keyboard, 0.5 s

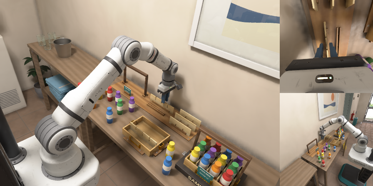R 193 728 959, 0 100 1, -72 1 -70, 20. Base. Camera 793, 3 58 81, 100 -6 0

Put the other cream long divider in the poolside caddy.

> d1 f28 s2
